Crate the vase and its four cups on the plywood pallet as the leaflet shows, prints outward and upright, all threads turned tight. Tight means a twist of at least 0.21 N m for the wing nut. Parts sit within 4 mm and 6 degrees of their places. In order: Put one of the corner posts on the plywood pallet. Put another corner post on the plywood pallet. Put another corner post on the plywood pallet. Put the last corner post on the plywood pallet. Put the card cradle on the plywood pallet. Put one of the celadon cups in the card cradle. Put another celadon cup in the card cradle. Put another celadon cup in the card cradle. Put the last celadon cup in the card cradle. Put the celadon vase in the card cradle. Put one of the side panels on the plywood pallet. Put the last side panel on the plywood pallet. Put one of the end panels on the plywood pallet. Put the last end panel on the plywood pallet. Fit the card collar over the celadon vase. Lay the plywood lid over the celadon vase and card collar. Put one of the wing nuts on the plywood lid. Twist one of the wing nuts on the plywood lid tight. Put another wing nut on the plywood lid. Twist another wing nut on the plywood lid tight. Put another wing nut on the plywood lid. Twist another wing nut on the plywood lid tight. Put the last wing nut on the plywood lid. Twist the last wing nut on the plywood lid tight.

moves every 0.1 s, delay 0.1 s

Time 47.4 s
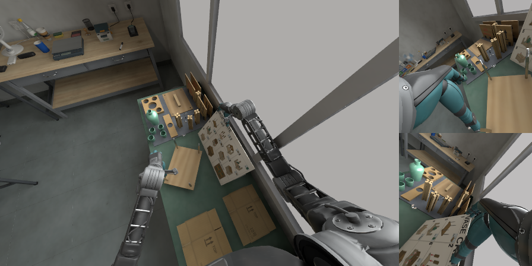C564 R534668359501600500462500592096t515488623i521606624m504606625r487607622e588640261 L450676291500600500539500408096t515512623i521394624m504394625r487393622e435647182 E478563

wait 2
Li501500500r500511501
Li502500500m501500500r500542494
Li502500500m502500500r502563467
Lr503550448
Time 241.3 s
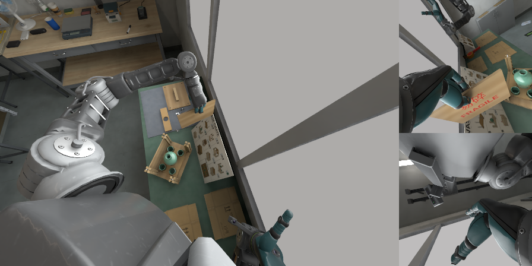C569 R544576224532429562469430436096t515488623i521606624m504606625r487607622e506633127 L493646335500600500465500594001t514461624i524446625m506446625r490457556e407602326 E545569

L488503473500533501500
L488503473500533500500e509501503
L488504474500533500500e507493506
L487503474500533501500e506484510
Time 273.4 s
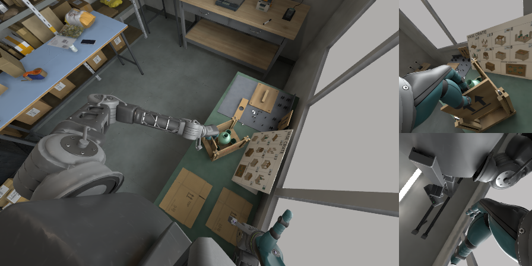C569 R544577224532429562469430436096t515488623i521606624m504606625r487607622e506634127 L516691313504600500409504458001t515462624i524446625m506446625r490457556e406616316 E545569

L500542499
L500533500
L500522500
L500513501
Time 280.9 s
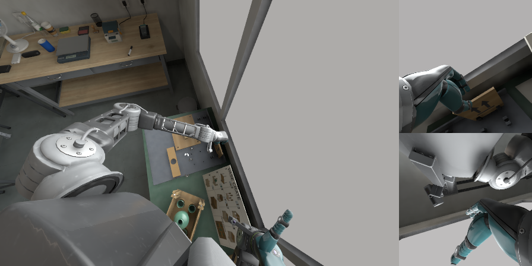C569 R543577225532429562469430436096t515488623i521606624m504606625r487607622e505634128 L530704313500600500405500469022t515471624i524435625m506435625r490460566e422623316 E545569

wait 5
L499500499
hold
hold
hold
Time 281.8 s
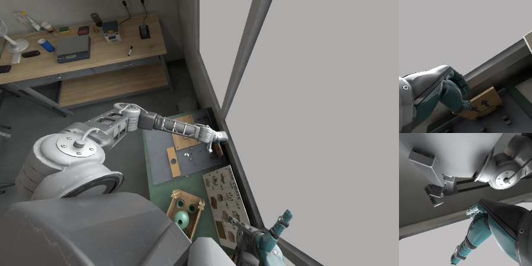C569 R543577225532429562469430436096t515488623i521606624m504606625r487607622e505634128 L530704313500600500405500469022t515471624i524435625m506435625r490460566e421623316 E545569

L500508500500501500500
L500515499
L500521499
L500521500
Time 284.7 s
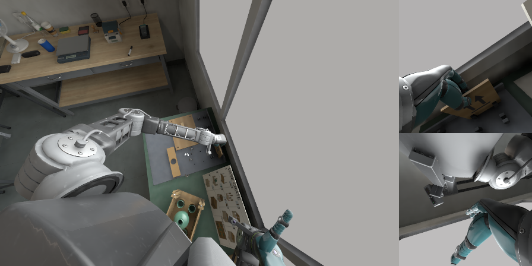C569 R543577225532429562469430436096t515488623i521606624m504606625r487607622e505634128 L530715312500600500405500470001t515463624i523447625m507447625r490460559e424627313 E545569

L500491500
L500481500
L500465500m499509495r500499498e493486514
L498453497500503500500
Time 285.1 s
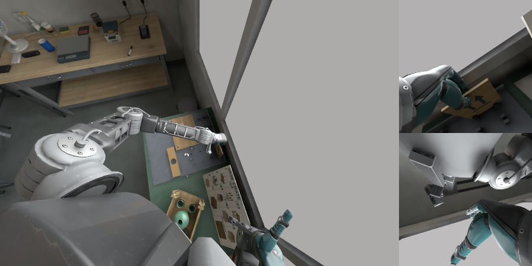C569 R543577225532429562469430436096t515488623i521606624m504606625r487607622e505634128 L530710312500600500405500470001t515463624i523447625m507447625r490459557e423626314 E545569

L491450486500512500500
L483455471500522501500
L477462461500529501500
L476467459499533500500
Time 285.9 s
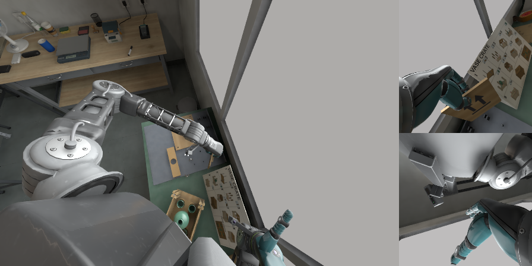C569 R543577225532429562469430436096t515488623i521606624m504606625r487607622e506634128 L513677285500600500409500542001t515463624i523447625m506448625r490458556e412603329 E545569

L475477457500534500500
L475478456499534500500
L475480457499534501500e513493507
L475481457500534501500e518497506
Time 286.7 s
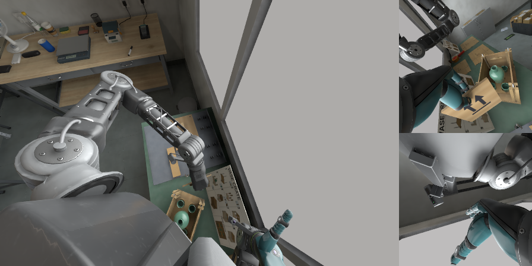C569 R543577225532429562469430436096t515488623i521606624m504606625r487607622e505634128 L494662252499600501476499597001t515463624i523447625m506448625r490457556e421600333 E545569

L475489458500534501500
L476495459500532501500
L480507466500526500500
L485519474500519500500
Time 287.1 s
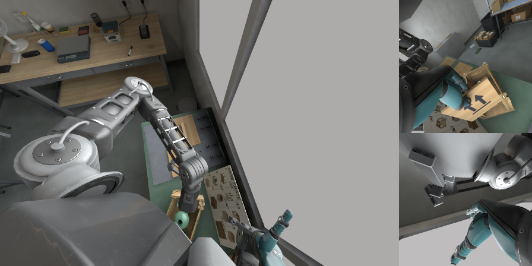C569 R543577225532428562469430436096t515488623i521606624m504606625r487607622e505634128 L484659235500600501522499598001t515463624i523446625m507448625r490457556e438605331 E545569

L492523486500511501500
L497519495
L500511500
hold
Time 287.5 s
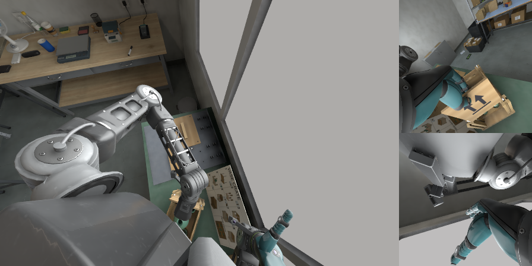C569 R543577225532429562469430436096t515488623i521606624m504606625r487607622e505634128 L480667230499600502535499594001t515463624i523446625m507448625r490457556e445611326 E545569

hold
hold
hold
Li499506498
hold
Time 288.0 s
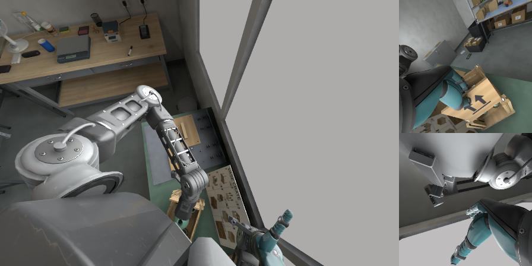C569 R543577225532429562469430436096t515488623i521606624m504606625r487607622e505634128 L481667230499600502535499594001t515463624i523446625m507448625r490457556e445611326 E545569

hold
L500501500499502500500
L501501500498504499500
L502502500498505499500
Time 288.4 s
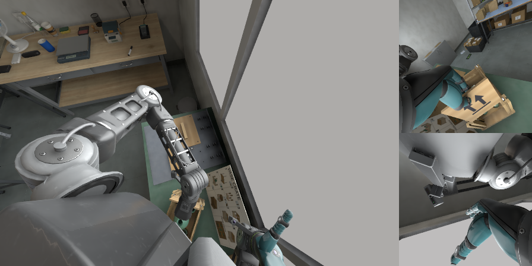C569 R543577225532429562469430436096t515488623i521606624m504606625r487607622e505634128 L481668230499600501536500593001t515463624i523446625m507448625r490457556e445611326 E545569

L502501499499504499500
L501501499499503500500
hold
hold
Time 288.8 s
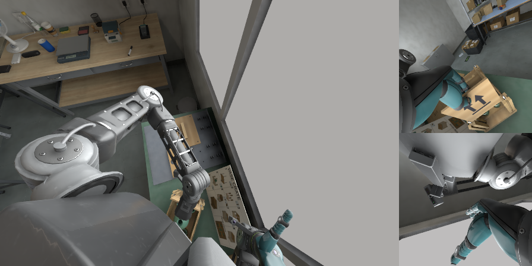C569 R543577225532429562469430436096t515488623i521606624m504606625r487607622e505634128 L481668230500600499541501591001t515463624i523446625m507448625r490457556e446611326 E545569

hold
hold
hold
hold
L500499500500500501500
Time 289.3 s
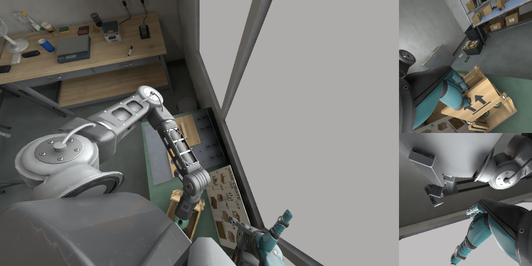C569 R543577225532429562469430436096t515488623i521606624m504606625r487607622e505634128 L481668230500600499541501591001t515463624i523446625m507448625r490457556e446611326 E545569

hold
L501501501501500501500
L500503500
L500504500
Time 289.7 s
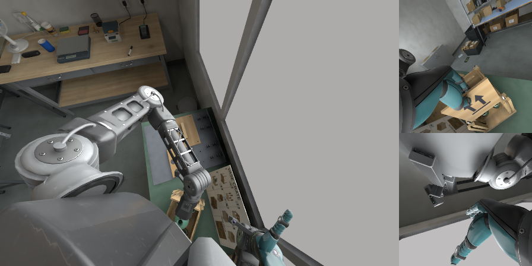C569 R543577225532429562469430436096t515488623i521606624m504606625r487607622e505634128 L481669230499600500541501591001t515463624i523446625m507448625r490457556e447612325 E545569

L500504500
L500505500t499484494i499505498m499510494
L500505500
hold
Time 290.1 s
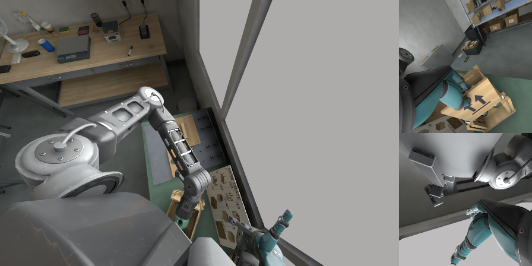C569 R543577225532429562469430436096t515488623i521606624m504606625r487607622e505634128 L481671230499600499541501591001t515463624i523446625m507448624r490457556e446612325 E545569

L500501500
hold
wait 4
L500510500
L500521500
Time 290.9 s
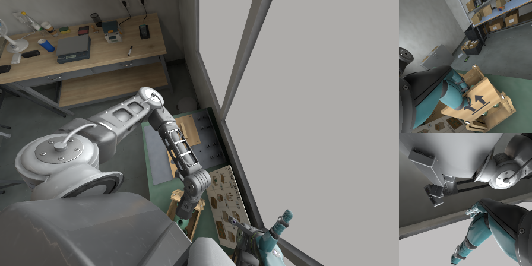C569 R543577225532429562469430436096t515488623i521606624m504606625r487607622e505634128 L481671230499600499541501591001t515463624i523446625m507448624r490457556e446613325 E545569

L500534500
L501542500
L500547500e500512490
L500547499
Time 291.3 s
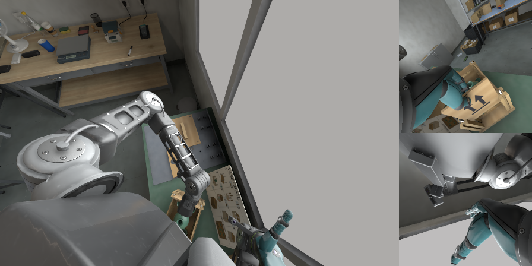C569 R543577225532429562469430436096t515488623i521606624m504606625r487607622e505634128 L481686230499600499541501591001t515463624i523446625m507448624r490457556e445618321 E545569

L501545500
L500542500
L500533500
L501522500
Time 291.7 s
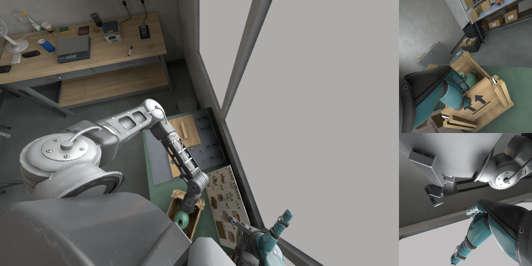C569 R543577225532429562469430436096t515488623i521606624m504606625r487607622e505634128 L481703230498600499541501591001t515463624i523446625m507448624r490457556e446622317 E545569

L501513500
L501508500
hold
hold
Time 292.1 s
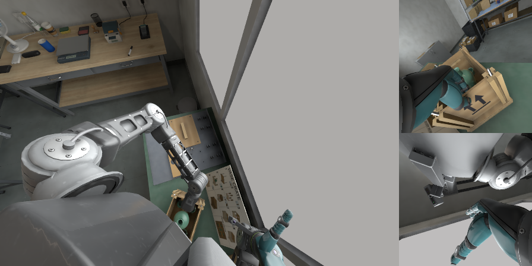C569 R543577225532429562469430436096t515488623i521606624m504606625r487607622e505634128 L481709230499600499542501591001t515463624i523446625m507448624r490457556e446624315 E545569

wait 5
L501502500t500492497i500502499m499505497
Lt501500500i500501500m500501500
Lt500502500i500498500m500498500
Lt499504500i500496500m500496500
Lt499504500i500495500m500495500
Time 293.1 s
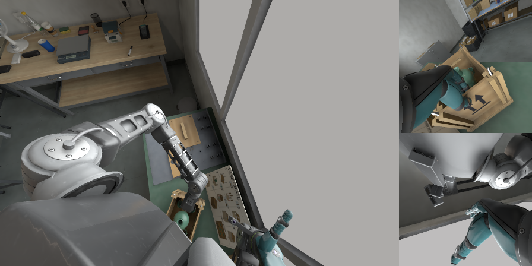C569 R543577225532429562469430436096t515488623i521606624m504606625r487607622e505634128 L481710230499600499542501591005t516465624i524445625m507446624r490457556e446625315 E545569

hold
Lt500501500i500497500m500495500r500502504
Li500497500m499496500r500501505
L500495500t500495501i500503501m499503501r500502509
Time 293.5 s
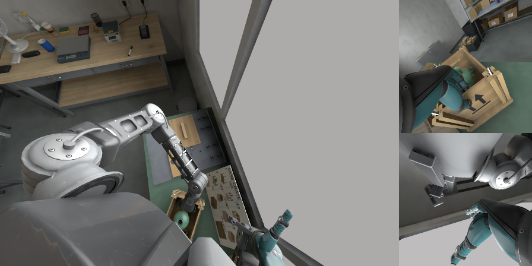C569 R543577225532429562469430436096t515488623i521606624m504606625r487607622e505634128 L481710230499600499541501591013t515468624i524440625m507440624r490458558e446625315 E545569

L500488500t500496501i500503501m499503501r500501507
L499476502t500514500i500486500m500485500
L497461504500502500500t500527499i500474499m500476500
L492459515500506500500t500530499i500474500m500472500
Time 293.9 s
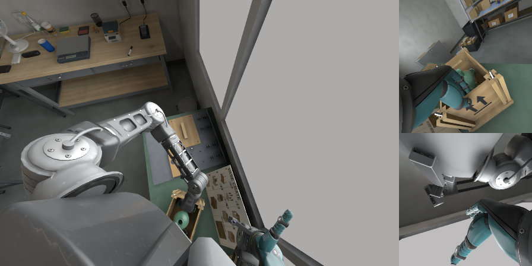C569 R543577225532429562469430436096t515488623i521606624m504606625r487607622e505634128 L481705230499600499541501591015t515468625i524438626m506439625r490460566e445623317 E545569

L483470531500513500500i500481500m500481500
L476489545500517500500t500509500
L473505550500520500500e483476519
L474517549500520500500
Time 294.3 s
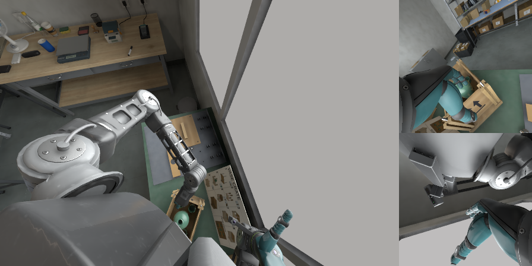C569 R543577225532429562469430436096t515488623i521606624m504606625r487607622e505634128 L474693244500600499558501582074t515498624i524409626m506409625r490460566e438611327 E545569

L475524548500519500500
L475528546500518500500
L476531545501518500500
L478534544501518500500
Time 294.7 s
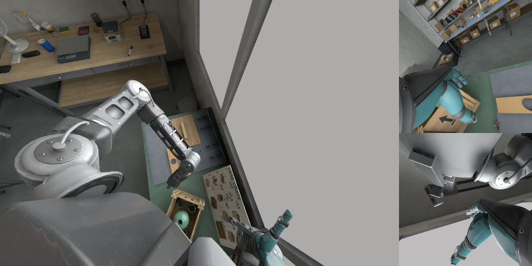C569 R543577225532429562469430436096t515488623i521606624m504606625r487607622e505634128 L463703264500600499578501563075t515498624i524409626m506409625r490460566e432607330 E545569

L478537542501517500500
L479539539500516500500e501503498
L480542537500515499500e504507496
L484543532500513499500
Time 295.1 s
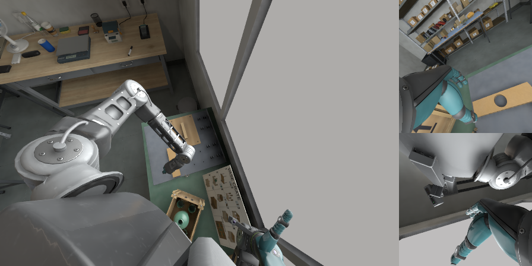C569 R543577225532429562469430436096t515488623i521606624m504606625r487607622e505634128 L454719281500600499590501543075t515498624i524408626m506409625r490460566e432608329 E545569

L487543524500510500500
L492536515501506500500
L497526508501503500500
L499515503
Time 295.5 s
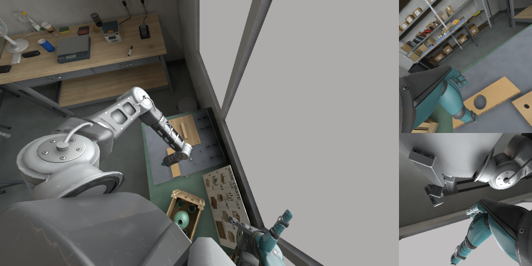C569 R543577225532429562469430436096t515488623i521606624m504606625r487607622e505634128 L450733289500600499595501532075t515498624i524408626m506409625r490460566e434614326 E545569

L500506500
hold
hold
hold
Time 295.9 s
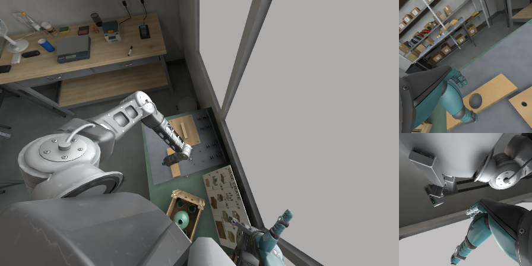C569 R543577225532429562469430436096t515488623i521606624m504606625r487607622e505634128 L450737290500600500595500531075t515498624i524408626m506409625r490460566e435616324 E545569

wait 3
L499507501
L499515502500501500500
L499520502
L500520501
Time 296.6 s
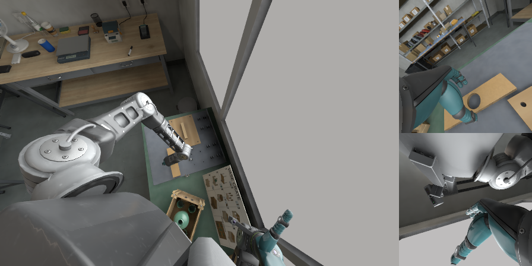C569 R543577225532429562469430436096t515488623i521606624m504606625r487607622e505634128 L449741291499600500595501530075t515498624i524408626m506409625r490460566e437619321 E545569

L499517501
L500513500
L500508500
L500503500500500499500
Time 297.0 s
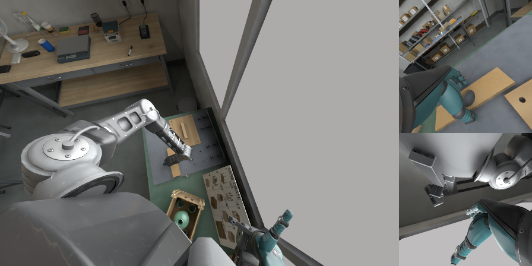C569 R543577225532429562469430436096t515488623i521606624m504606625r487607622e505634128 L449748291500600499595501530075t515498624i524408626m506409625r490460566e438622318 E545569

hold
Lt500494500i500504500m500506500
Lt500488500i500510500m500512500
Lt500488500i500510500m500512500
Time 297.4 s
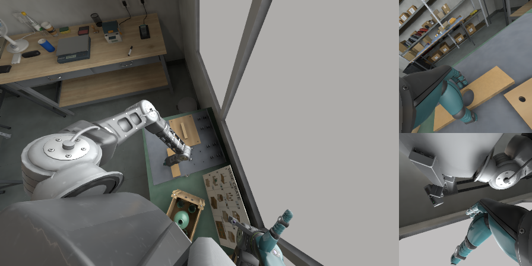C569 R543577225532429562469430436096t515488623i521606624m504606625r487607622e505634128 L449748291500600499595500530068t515495624i524411626m506412625r490460566e438622318 E545569

Lt500496500i500509500m500505500
Lt500502500i500504500
Lt500494499m500504499
Lt501474496i499510499m500513497r500500498
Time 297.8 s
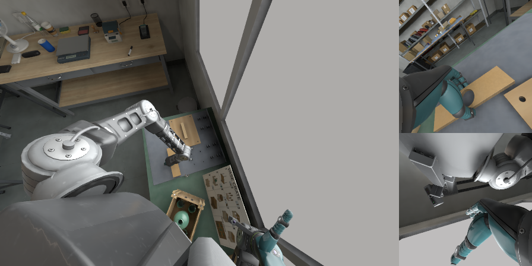C569 R543577225532429562469430436096t515488623i521606624m504606625r487607622e505634128 L449748291500600499595500530055t515490624i524420626m506420625r490460566e438622318 E545569

Lt503459489i498519496m499520494r500500497
Lt503460488i498521495m499521493r500500497
Lt503464490i498520496m499521494r500500497
Lt502470493i499516497m500517496r500500497
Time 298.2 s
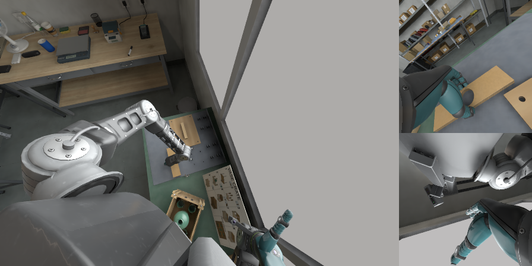C569 R543577225532429562469430436096t515488623i521606624m504606625r487607622e505634128 L449748291500600499595500530050t515486624i524421625m506421625r490459563e438622318 E545569

Lt501476495i499512498m500514497r500500497
Lt501483497i499508499m500510498r500500497
L500499500t500489499i499505500m500507499r500499497
L500492500t500491500i500504500m500506500r500499497
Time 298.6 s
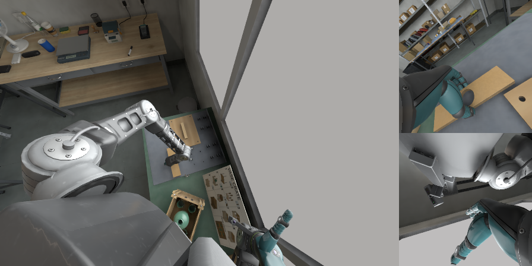C569 R543577225532429562469430436096t515488623i521606624m504606625r487607622e505634128 L449748291500600499595500530051t515487624i524421625m507421625r490459559e438622318 E545569

L500481500t500493500i500503500m500505500e497487512
L500465501t501489499i500504499m499506499r500499499e492476520
L500451501t501484498i499506499m499508498e486469525
L499442501t501480497i499509499m500510497
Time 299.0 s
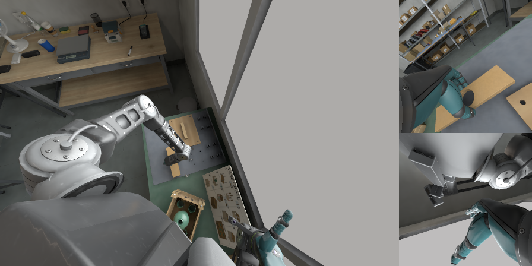C569 R543577225532429562469430436096t515488623i521606624m504606625r487607622e505634128 L449738291501600500595499530052t515488625i524421625m506421626r490458556e434613326 E545569

L499439500t501479497i499510499m500511497
L501438497500497501500r500499499
L503441491500492501500t501481497i500508499
L506453478500482501500
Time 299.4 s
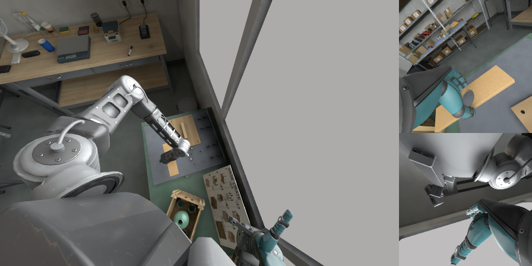C569 R543577225532429562469430436096t515488623i521606624m504606625r487607622e506634128 L449712290501600500595499532051t515487625i524422625m506422625r490457556e424599333 E545569

L508466466499473500500t501482498m500509498e484489502
L510477459499467500500t501483498i499507499
L511483459500466500500
L510488459500466500500t500484498
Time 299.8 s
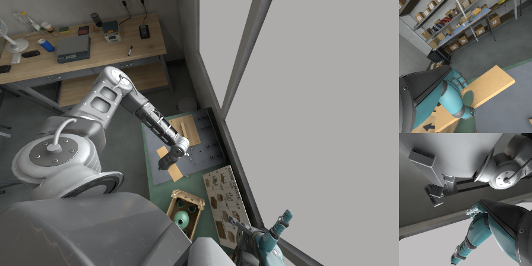C569 R543577225532429562469430436096t515488623i521606624m504606625r487607622e505634128 L452700279501600500579499561051t515488625i524422625m507422625r490457555e419597334 E545569

L511490459499466500500m499508498
L510492459499466500500i500506499
L511493459499466500500
L510495458500466500500m500509498
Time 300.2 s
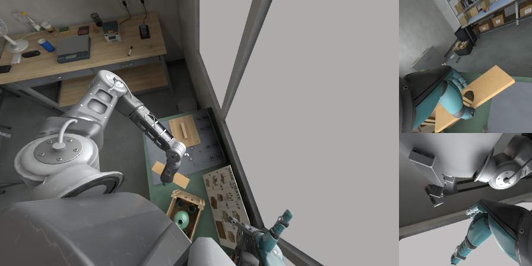C569 R543577225532429562469430436096t515488623i521606624m504606625r487607622e505634128 L457695260500600501536499593051t515488624i524421625m506422625r490457555e412600330 E545569

L510496458500466500500
L511497458500466499500
L511497459500466499500
L510498458500466499500
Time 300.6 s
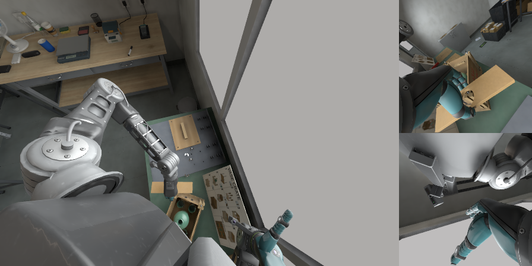C569 R543577225532429562469430436096t515488623i521606624m504606625r487607622e505634128 L461694245499600501495499600051t515488624i524421625m506422625r490457555e409605327 E545569

L510499458500467499500
L511501458500467500500
L511502459500466500500
L511504459501465499500
